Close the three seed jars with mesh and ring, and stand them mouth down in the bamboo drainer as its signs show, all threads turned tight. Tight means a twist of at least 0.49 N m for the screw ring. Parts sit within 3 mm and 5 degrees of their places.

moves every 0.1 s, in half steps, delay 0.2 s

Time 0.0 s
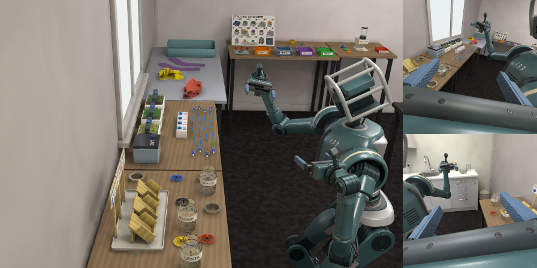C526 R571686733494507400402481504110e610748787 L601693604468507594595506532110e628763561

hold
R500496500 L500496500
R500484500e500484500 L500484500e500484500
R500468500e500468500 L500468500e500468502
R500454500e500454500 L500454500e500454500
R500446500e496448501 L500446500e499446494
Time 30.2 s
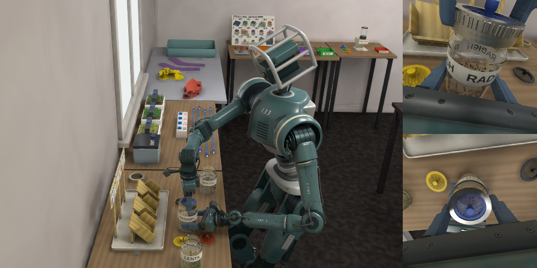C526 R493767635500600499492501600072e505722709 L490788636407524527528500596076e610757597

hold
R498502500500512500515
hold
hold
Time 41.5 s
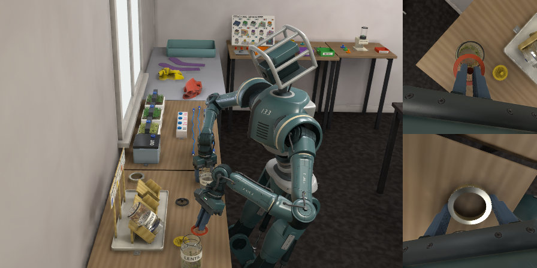C526 R511795729500600500586500551072e523724801 L500757579466592480449500586012e588729568

L484528491
L495526497
L498520500500502500522
L500512500
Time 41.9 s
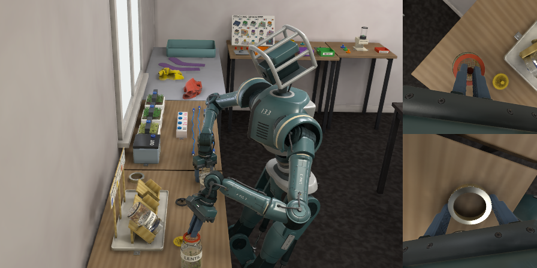C526 R510795729500600500586500551072e523724801 L497762577466592480449500586012e586731570

L500506500500500500500
hold
hold
hold
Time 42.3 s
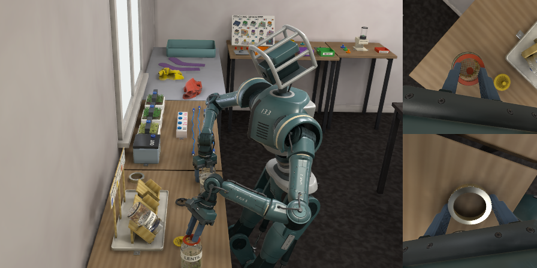C526 R510795729500600500586500551072e523724801 L497763577466592480449500586034e587731570

L510478506
L522460516498500502540
L539468534492496510540
L549498553484490518540e546510502
L546524551474486529540e550526513
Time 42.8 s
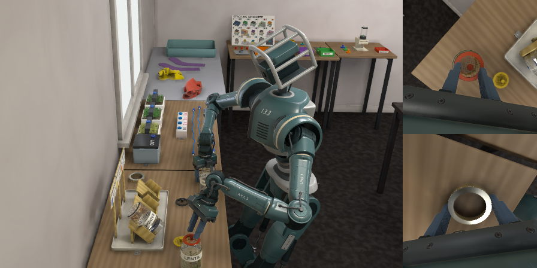C526 R510795729500600500586500551072e523724801 L500758579464591479449500586039e590729568

L534540542467482536540
L518554525465482543540
L507562511465482545535
L494566493465484545500
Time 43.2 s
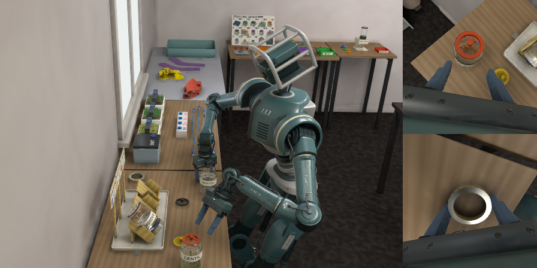C526 R511795729500600500586500551072e523724801 L509764589450575458439504579075e600736572

L486564483465486545500
L483548481472490537500
L484532485479492527500
L489514488489496515500
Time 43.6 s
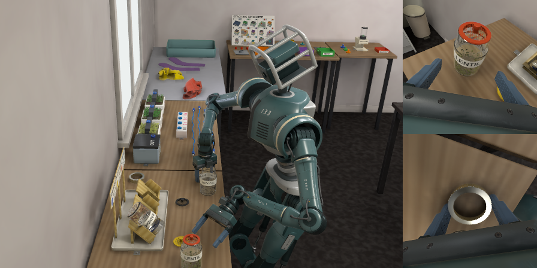C526 R511795729500600500586500551072e523724801 L507778587436544437430502572106e605746581

hold
hold
hold
L487510487
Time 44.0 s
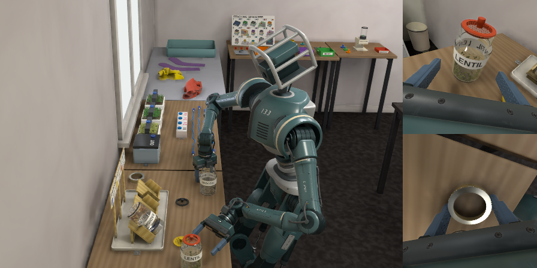C526 R511795729500600500586500551072e523724801 L506781586434534433429500570106e604748583

L476520475
L470522468
L471522470502500498500
L471520470
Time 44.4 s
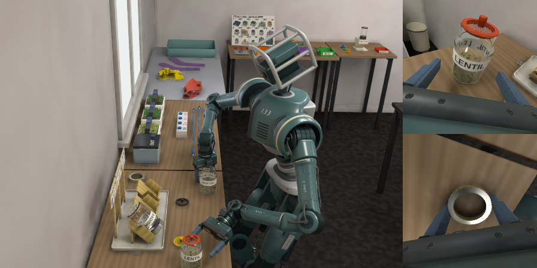C526 R511795729500600500586500551072e523724801 L503783582434534433429500570106e602748583

L473518473500500500460
L479514480
L487508487
hold
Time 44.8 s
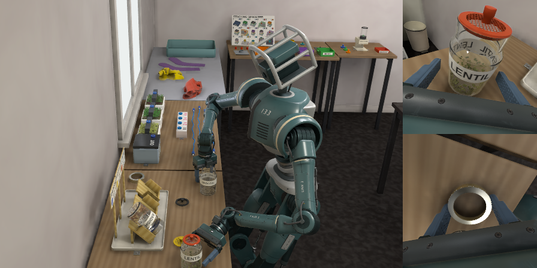C526 R511795729500600500586500551072e523724801 L497787576434534433428500570100e599749583

hold
L500500500
hold
hold
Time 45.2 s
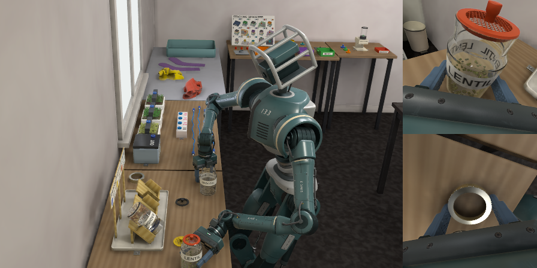C526 R511795729500600500586500551072e523724801 L496788575434534433428500570077e598749583

hold
L498478502
L499454506
L499428525
L504422552
L506448583
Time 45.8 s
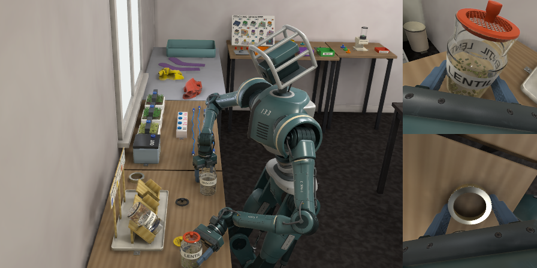C526 R511795729500600500586500551072e523724801 L496782576435535433428500570076e598747582

L508482607
L507502620
L507504620500500500500
L506504618
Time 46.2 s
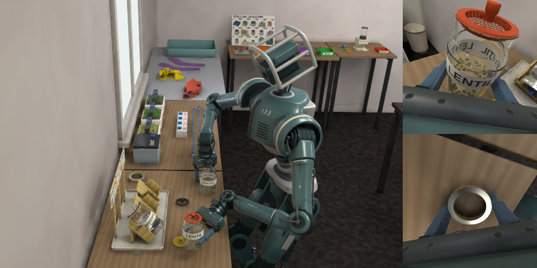C526 R510795729500600500586500551072e523724801 L497773594434535433428500570076e594754590

L508504617
L508504617
L508504619
L506506618
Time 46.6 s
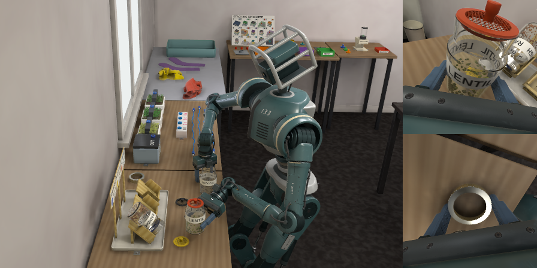C526 R510795729500600500586500551072e523724801 L499774619435534433428500570076e588763606

L507510611
L504522581e493512569
L502534545
L502544516
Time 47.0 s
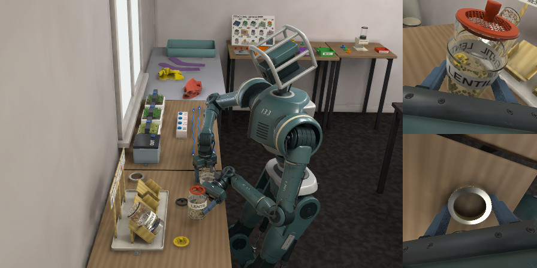C526 R510795729500600500586500551072e523724801 L500776643434534433428500570076e584767624

L501544504
L500534500
L500522500
L500514500
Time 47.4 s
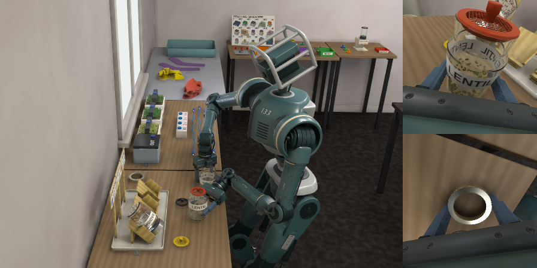C526 R510795729500600500586500551072e523724801 L501784647434534433429500570076e586767626

L500508500
L500504500
hold
hold
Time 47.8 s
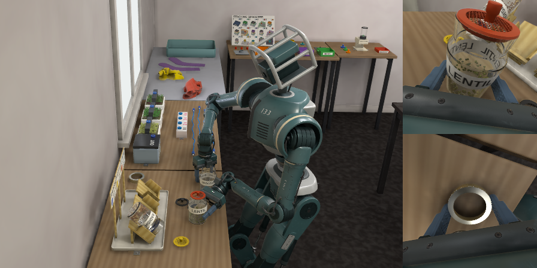C526 R510795729500600500586500551072e523724801 L501787647434534433429500570076e586767626

hold
R498478498
R495450495
R482412486500490500500
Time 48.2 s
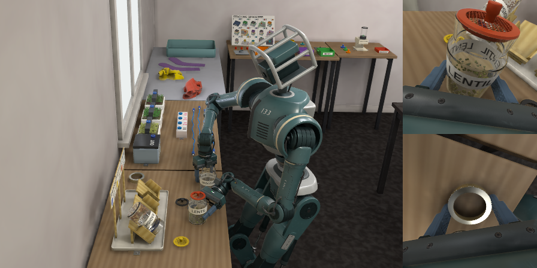C526 R510794729500600500586500551072e523723801 L501787647434534433429500570076e586767626

R472390478500478500500
R463386472500452500500
R462398468500426500500
R461412466500408500500
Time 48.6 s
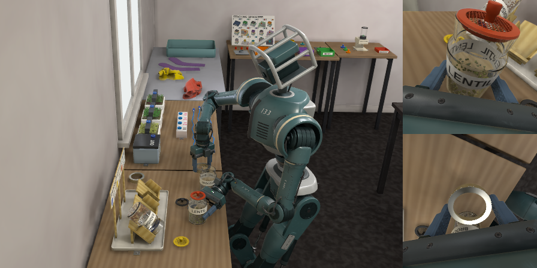C526 R505774725500600500576500565072e518718800 L501787646434534433429500570076e586767626

R463426465500400500500
R471438462500396498500
R473446455498396498500
R478452448498396500500
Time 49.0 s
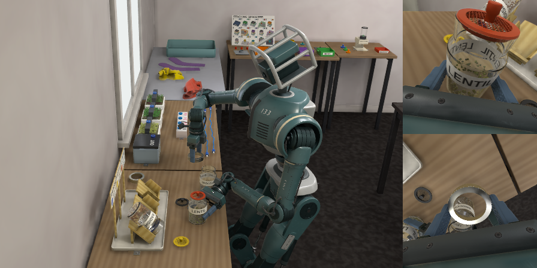C526 R498756717501600500507500600072e508714791 L501787647434534433429500570076e586767626

R480460441498396500500e454466443
R485468434500396500500e453462439
R486474429498396500500e460470433
R492484428498396500500e465466436
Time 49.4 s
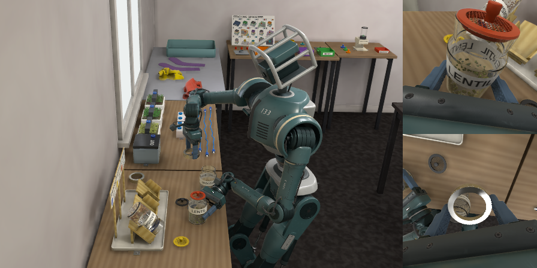C526 R494749706500600500445500583072e499708779 L501787647434534433429500570076e586767626

R494490428498396500500
R497494425498394500500
R499498424498394500500
R501502424498396500500
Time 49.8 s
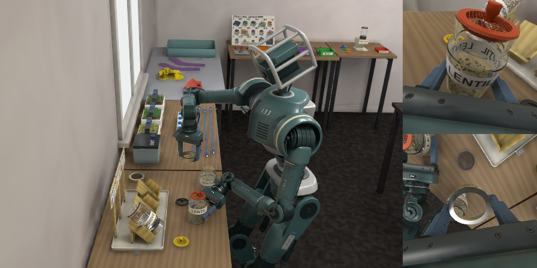C526 R492746691501600500403501523072e492704765 L501787647434534433429500570076e586767626

R506502425498396500500
R509504424498396500500
R512506427498396500500
R519510428498394500500
